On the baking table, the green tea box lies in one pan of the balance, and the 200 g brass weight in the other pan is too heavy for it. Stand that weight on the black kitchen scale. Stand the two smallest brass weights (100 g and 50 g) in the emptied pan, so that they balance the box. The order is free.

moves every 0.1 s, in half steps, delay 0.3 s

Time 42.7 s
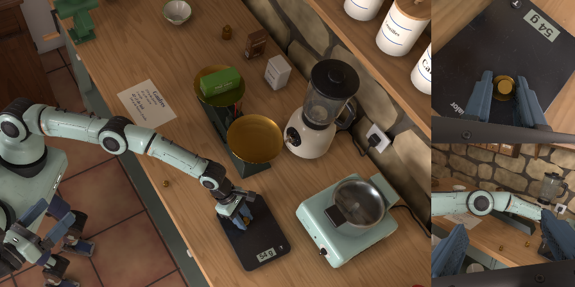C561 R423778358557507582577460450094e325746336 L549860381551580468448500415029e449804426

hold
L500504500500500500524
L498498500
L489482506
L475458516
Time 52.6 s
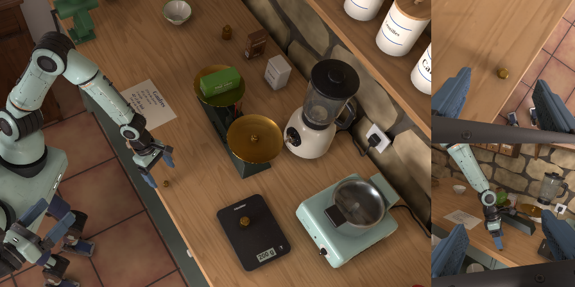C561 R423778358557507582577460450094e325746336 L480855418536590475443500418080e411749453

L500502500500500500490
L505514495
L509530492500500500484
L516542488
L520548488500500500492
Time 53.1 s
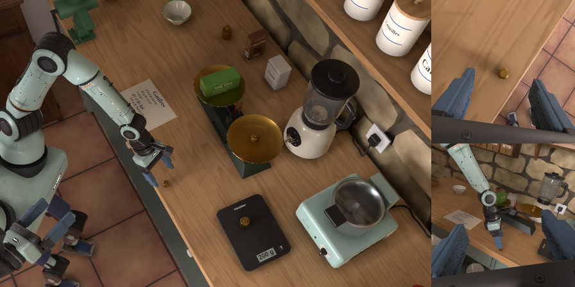C561 R423778358557507582577460450094e325746336 L480855418536590475443500418070e411749453

L518544488
L514536489500500500492
L509524494
L507514494
hold
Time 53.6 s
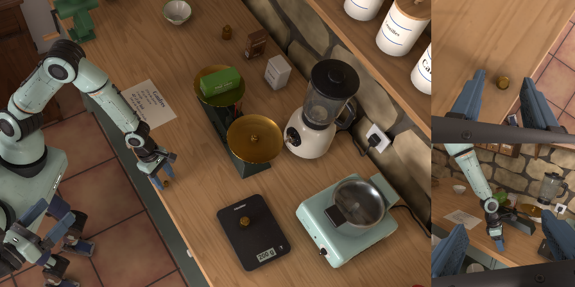C561 R423778358557507582577460450094e325746336 L483863416536590475443500418038e417753450

hold
hold
L500500500500500500462
hold
hold
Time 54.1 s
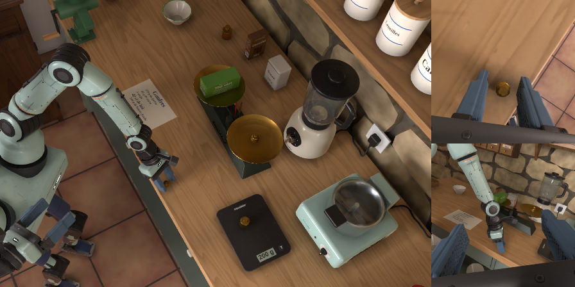C561 R423778358557507582577460450094e325746336 L484866415536590475443500418038e420755449

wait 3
L500482500
L500462500
L500442500
L498436500
L500450500
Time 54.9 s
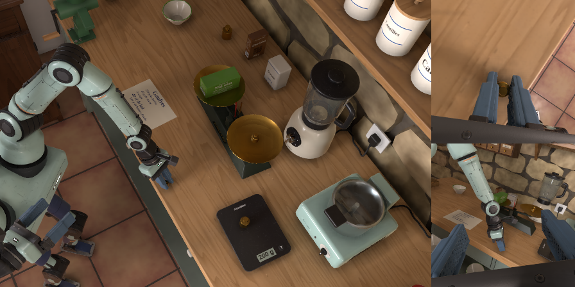C561 R423778358557507582577460450094e325746336 L484865415536590475443500418017e420755449

L500470500
hold
hold
hold
L505478503500496500500
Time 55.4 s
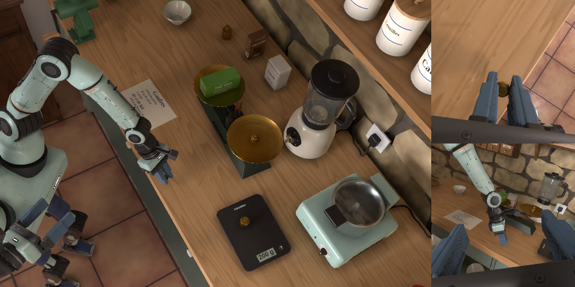C561 R423778358557507582577460450094e325746336 L484855415536590475443500418017e414750450

L511454506500492500500
L536424517500486500500
L559406528500480500500
L587404543500474500500
L607410553500468500500
L621424560500464500500
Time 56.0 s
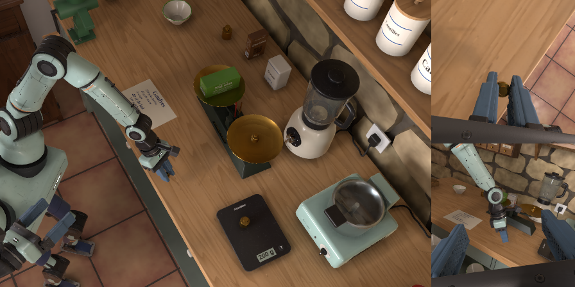C561 R423778358557507582577460450094e325746336 L486850416536590476446500416017e411749450

L630436564500462500500e554532454
L633444568500462500500e566546447
L637450567500464498500
L636456565502466498500
L636466563502468498500
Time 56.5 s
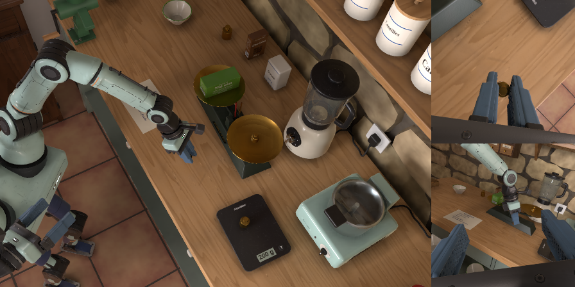C561 R423778358557507582577460450094e325746336 L505833426540590484464499407017e414750447

L628480557502472498500
L616496547500476498500
L593516533
L570530522500490498500
L546536513500496498500
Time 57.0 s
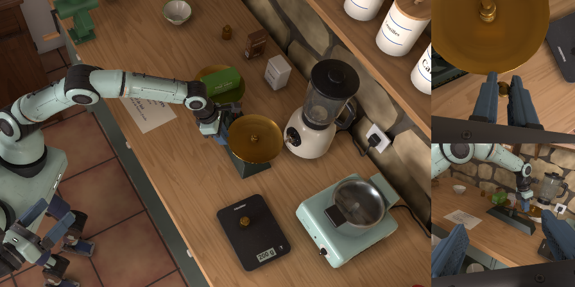C561 R423778358557507582577460450094e325746336 L531826439542590494486500401017e432765440

L529532504
L516522501
hold
hold
hold
